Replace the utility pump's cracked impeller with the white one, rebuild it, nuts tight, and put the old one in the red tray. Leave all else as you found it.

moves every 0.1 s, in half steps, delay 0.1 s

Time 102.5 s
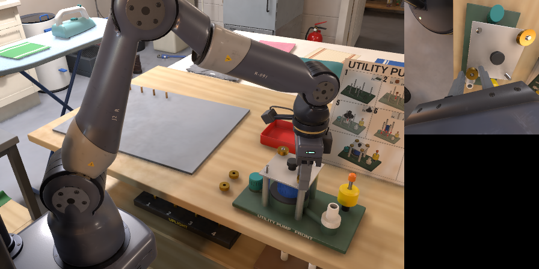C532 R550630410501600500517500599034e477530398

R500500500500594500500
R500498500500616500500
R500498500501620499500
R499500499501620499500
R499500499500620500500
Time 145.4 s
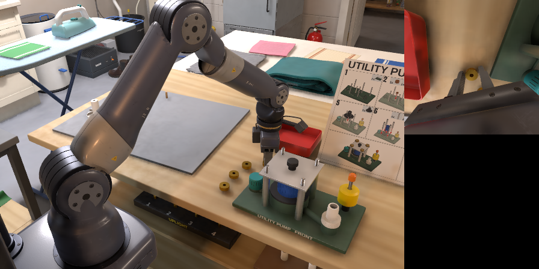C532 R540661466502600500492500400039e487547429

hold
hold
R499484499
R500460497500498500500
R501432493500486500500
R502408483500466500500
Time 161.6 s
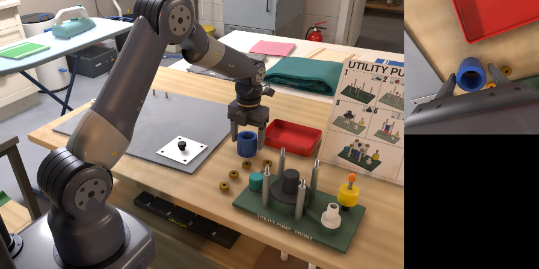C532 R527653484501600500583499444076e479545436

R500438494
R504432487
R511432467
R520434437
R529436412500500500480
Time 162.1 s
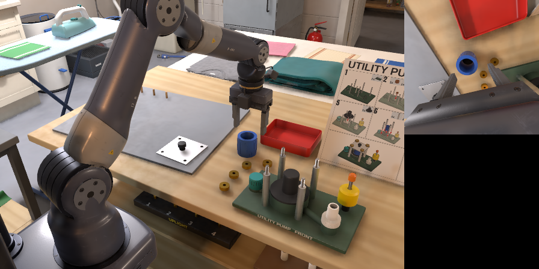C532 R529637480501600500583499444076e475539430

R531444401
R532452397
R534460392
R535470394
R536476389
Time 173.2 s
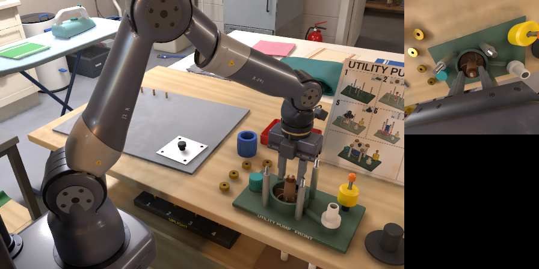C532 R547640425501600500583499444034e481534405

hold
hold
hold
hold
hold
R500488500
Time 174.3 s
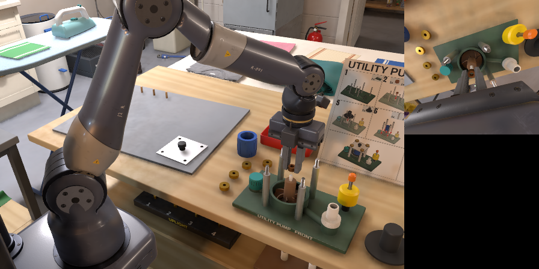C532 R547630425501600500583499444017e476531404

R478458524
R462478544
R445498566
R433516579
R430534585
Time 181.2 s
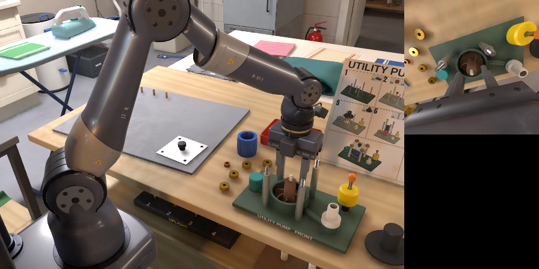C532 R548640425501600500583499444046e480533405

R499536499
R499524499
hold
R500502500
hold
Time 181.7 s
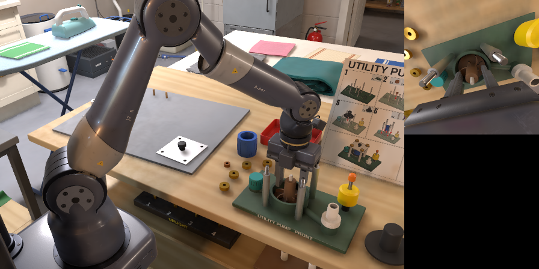C532 R547647425501600500583499444046e484536406

R499500499500500500460
R499498499500500500460
R499498499500500500460
hold
hold
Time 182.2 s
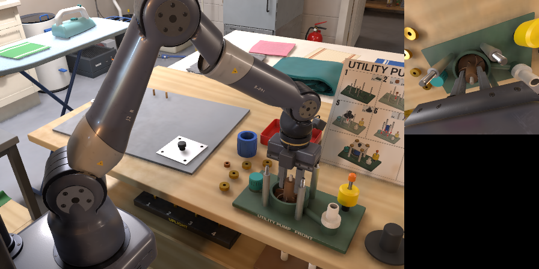C532 R547647425501600500583499444026e484536406

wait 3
R500488500
R500472500
R500450500
R499430499
R499406499
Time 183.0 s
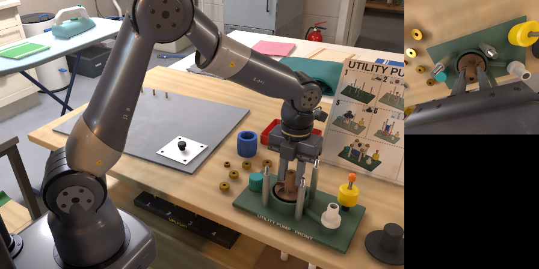C532 R548639425501600500583499444026e481534405

R500394500
R499404501
R500422508
R503448527500502500500
R506472549500506500500
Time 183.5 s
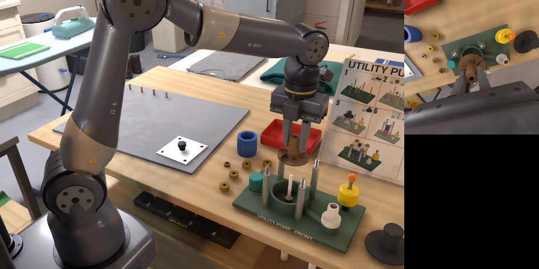C532 R548615426501600500583499444026e472528402

R509494579500508500500
R513508601500508500500
R513518610501508501500
R513524613503508500500
R513530610501508499500
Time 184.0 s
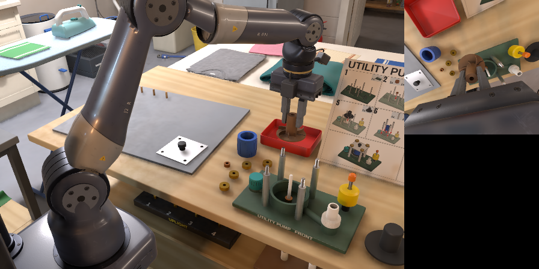C532 R551616451501600500578499438026e477533412

R513536610500510500500
R513538607501510499500
R513540610501508499500
R513540607503508500500
R511542606503510500500
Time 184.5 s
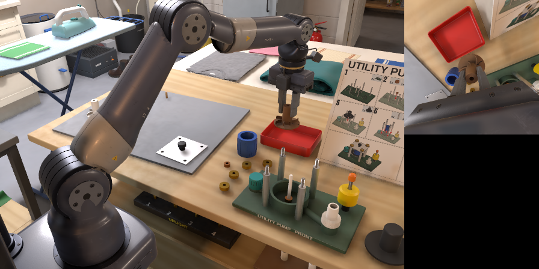C532 R554626481501600499573499431026e487547430

R512546596501510499500
R509548579500508500500
R505544548
R501536523501502499500
R500518506501502499500
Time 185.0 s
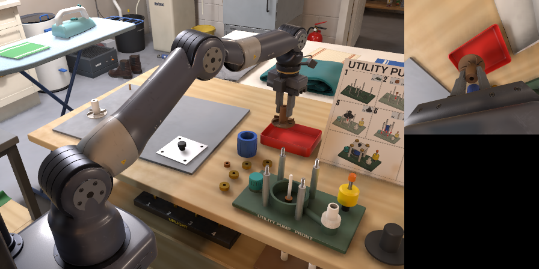C532 R557638502501600500568499427026e494569445

hold
hold
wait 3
R500496497
hold
hold
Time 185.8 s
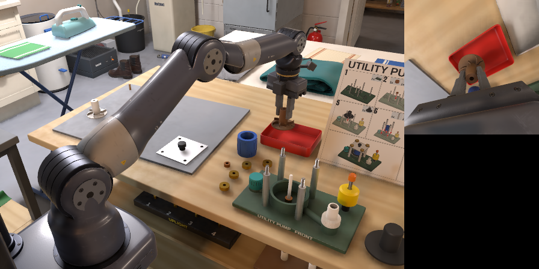C532 R557640502501600500567499426026e495570446

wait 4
R500524492
R499548486
R500550489
R498538496
R499528499
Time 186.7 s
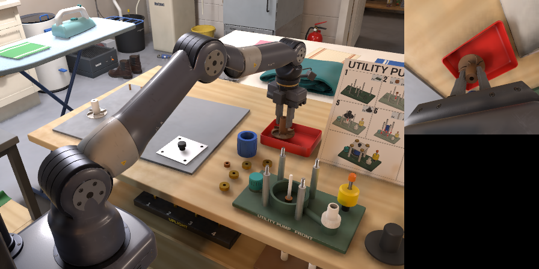C532 R557648501501600500567499426026e496571445

R499522499
hold
R499506499
hold
hold
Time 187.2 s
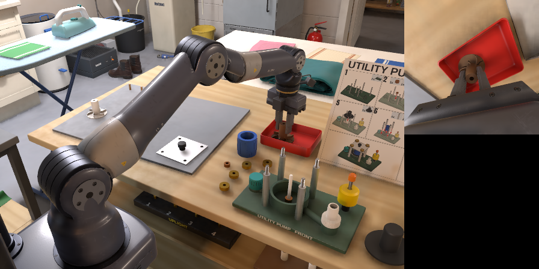C532 R557652501501600500567500426026e496572446

R499506499500500500520
hold
hold
hold
hold
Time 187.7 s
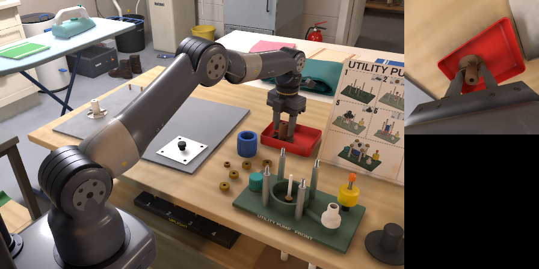C532 R557653501500600500567500426046e496573446

R499498499
R499484499
R499458499
R493438502
R483438504500498500500
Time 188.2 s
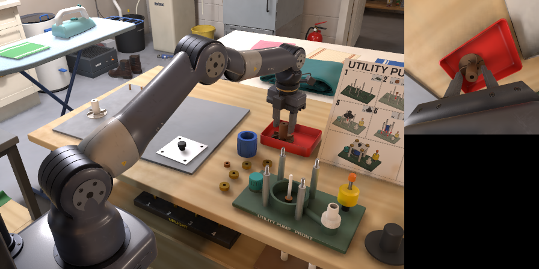C532 R557649501501600500567500426046e496571445

R458450510500496500500
R426466521500492500500
R399476530500490500500
R388486533500492500500
R381490535500492500500
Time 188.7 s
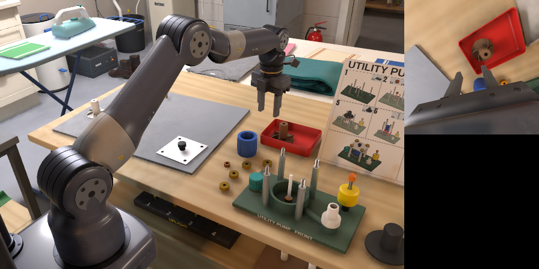C532 R542638505501600500571500430046e486559445

R381492535500490500500
R381492535500490500500
R382492533500490500500
R382492533499490501500
R381492535500490503500
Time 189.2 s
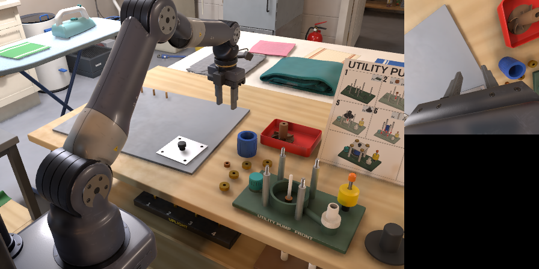C532 R510636515502600500577499436046e468547447

R384492535501490501500
R385492533500492500500
R384492535500492500500
R381492535501490501500
R381492535501490501500
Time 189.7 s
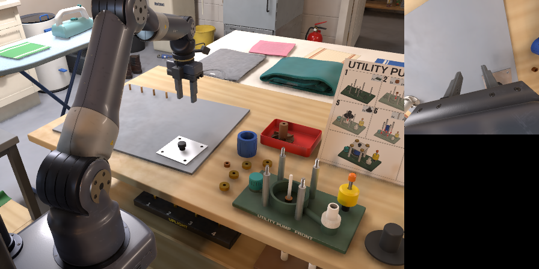C532 R478634525502600500582499443046e454544450

R385492533500490503500
R384494535499490501500
R381492535500490500500
R384492535501490501500
R382492533501490501500
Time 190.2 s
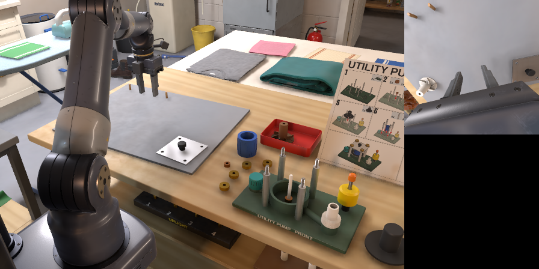C532 R446632535501600500587499451046e439546455

R385492533501492501500
R384492535501490501500
R385494533500490500500
R388496533500490500500
R401504528501492501500
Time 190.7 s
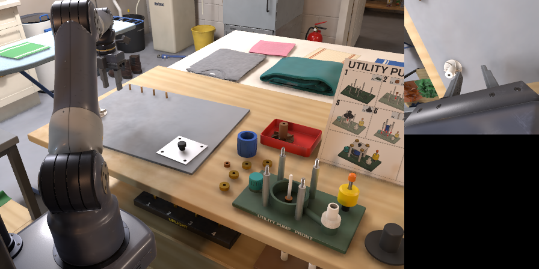C532 R413631545501600501591499459046e425555463

R423518522501494501500
R454530512500496503500
R479536505
R496528499500498500500
R500512497
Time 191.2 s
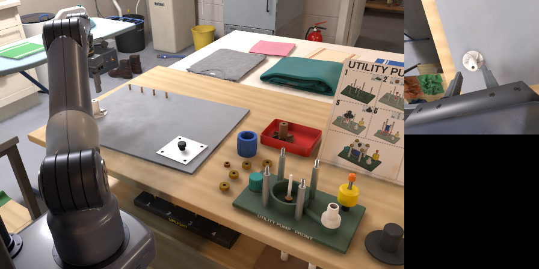C532 R396637550500600500593500464046e416566468

hold
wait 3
R503498497
hold
hold
R501498499
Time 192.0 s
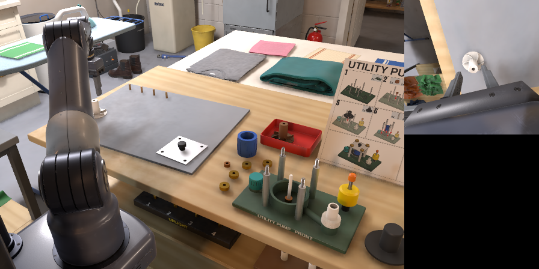C532 R396638550501600500594500465046e416566469

hold
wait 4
R502516491
R505536486
R502544489
R501538496
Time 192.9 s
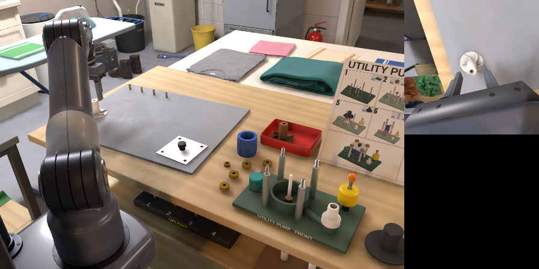C532 R396644549501600500594500465046e416566468

R500532497
R501524496
hold
R501500499
hold
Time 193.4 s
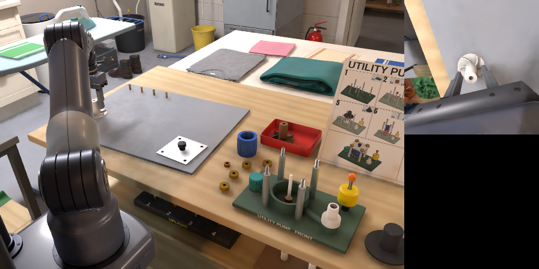C532 R396651548501600500594500465046e416568470

R501498499501500501460
R500498497501500501460
R500498497500500500460
R500498497500500500466
hold
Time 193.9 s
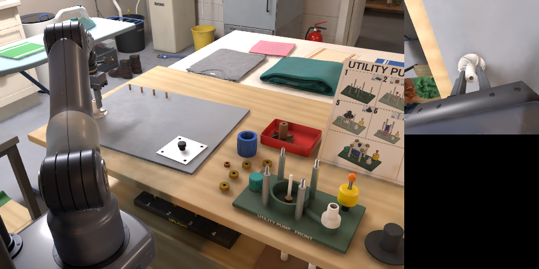C532 R396651548500600501594500465026e416567469

hold
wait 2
R503480497
R507460493
R525450479500502500500
R544456461
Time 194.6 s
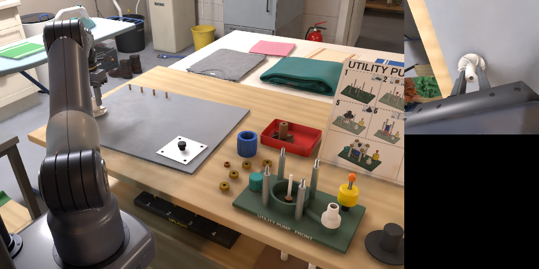C532 R397647548500600501594500465026e416565468

R566462443500504500500
R582470431
R592474424500504500500
R592478421499504499500
R590478423499504499500
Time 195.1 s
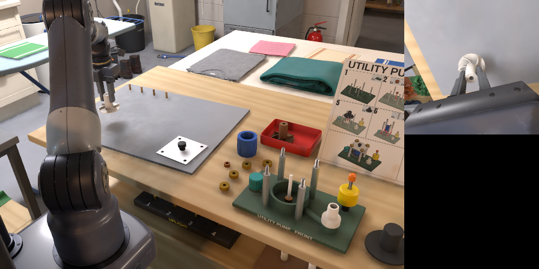C532 R415638533500600501592501462026e426546455

R590478423499504499500
R592478424500504500500
R593480423500504500500
R590480423499504499500
R592480424499504499500
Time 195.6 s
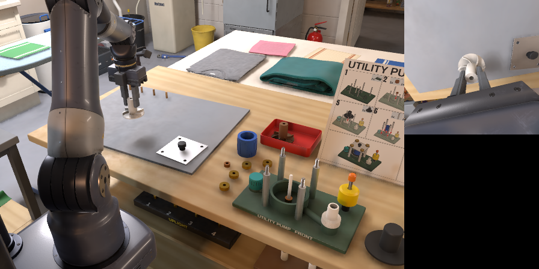C532 R440633513500600501591501458026e437533439

R592478424499504499500
R593478423500504500500
R592480424500504500500
R592480424499504499500
R590480425499504499500
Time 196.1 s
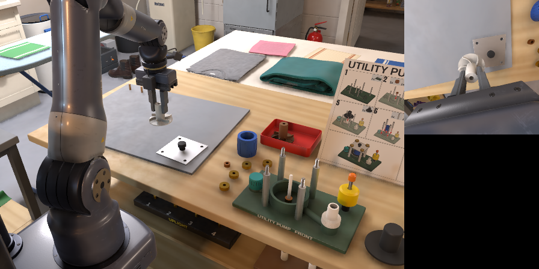C532 R465628492500600501589501455026e444526423

R592478424499504499500
R590480425499504499500
R592480424499504499500
R594480424499504499500
R593480425500504500500
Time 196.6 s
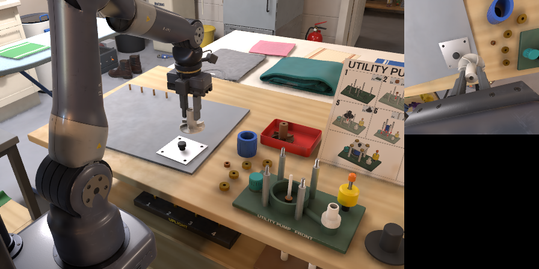C532 R490623472500600500587500451026e448523411

R593480425500504500500
R593480425499504499500
R593480425499504499500
R593480425499504499500
R593480425499504499500
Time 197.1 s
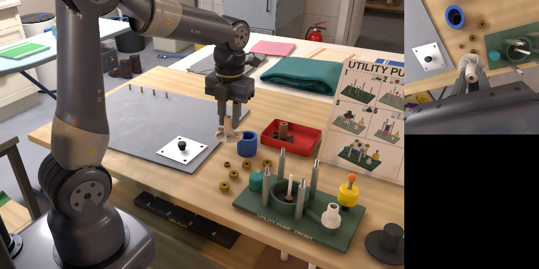C532 R515618451500600500586500448026e454523406

R594480424499504499500
R593482425499504499500
R589486430499504499500
R575498439
R557512452501502499500
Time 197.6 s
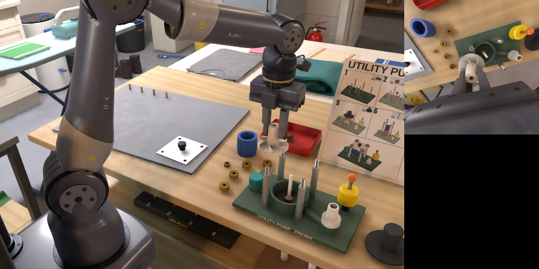C532 R539613432500600500584500445026e465526403

R533534473
R515552489499502499500
R504552498
R500542500
R499524499
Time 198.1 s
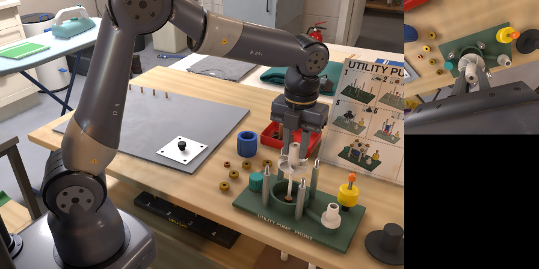C532 R548623425501600500583499444026e474530403

hold
hold
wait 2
R499498501
R497498503
hold
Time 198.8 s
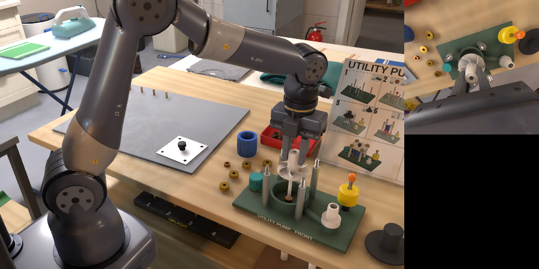C532 R548626425501600500583499444026e475530403

hold
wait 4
R497506497
R496514496
R496516496
R499512499
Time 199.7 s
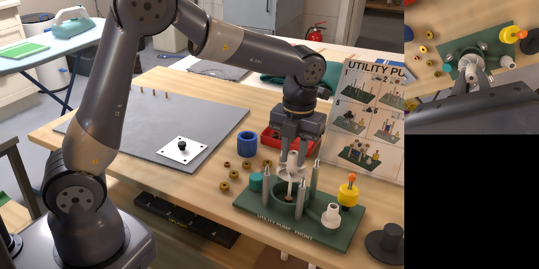C532 R547627425501600500583499444026e475530403

R500510500
R499510501
R497506500
hold
hold
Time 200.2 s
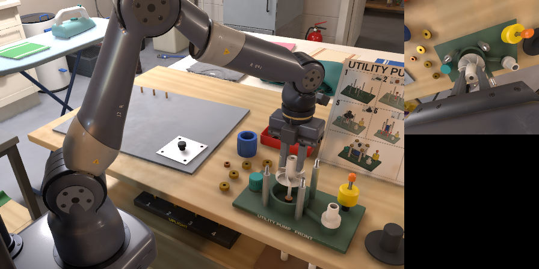C532 R547631425501600500583499444026e476531404

R499518499
R499538499
R499546499
R499546499
R499542499
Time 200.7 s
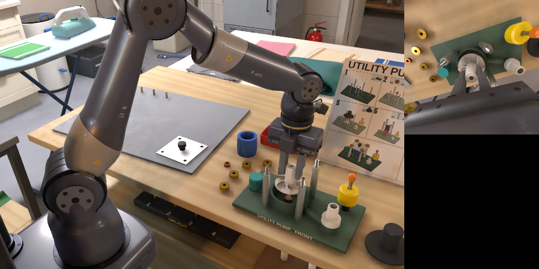C532 R547637425501600500583499444026e479533404

R499538499
R497528500
R497518500
R499510499
hold
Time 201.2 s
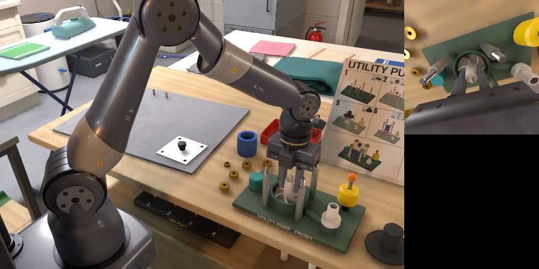C532 R547647425501600500583499444026e484535406

hold
R497504500500500500520
hold
hold
hold
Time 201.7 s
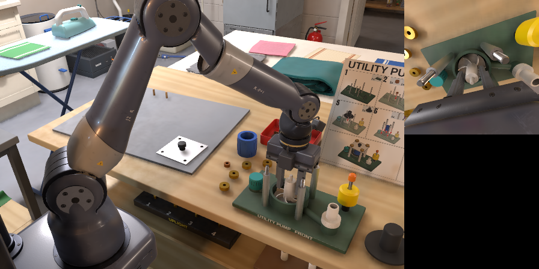C532 R547647425501600500583499444041e484536406

hold
hold
R500486500
R500462500
R500434500
R499410499
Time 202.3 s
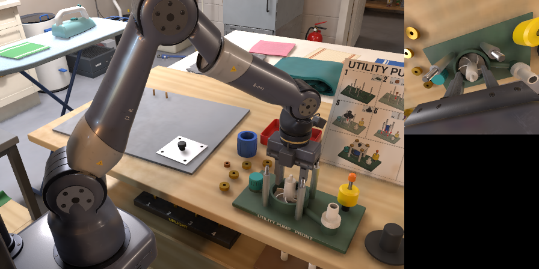C532 R547644425501600500583499444046e482534405

R499408499
R497424503
R489444515500500500488
R473464532
R455484551
